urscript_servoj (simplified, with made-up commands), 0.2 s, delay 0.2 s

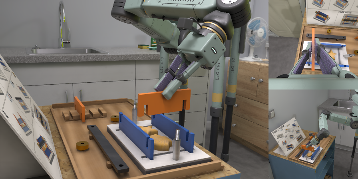R joints 10 110 -93 95 -111 102 109, 789 249 963, 60 -33 -72, -48 -88 0, 7. Torso joints 618. Base. Camera 1311 523 1095, -80 -56 -22, -57 82 2
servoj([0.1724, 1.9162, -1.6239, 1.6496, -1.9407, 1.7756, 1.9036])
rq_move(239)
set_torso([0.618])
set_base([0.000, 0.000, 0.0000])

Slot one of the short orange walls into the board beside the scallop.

servoj([0.0792, 1.8714, -1.6933, 1.5503, -1.9559, 1.7874, 1.9720])
rq_move(255)
set_base([0.000, 0.000, -0.0003])
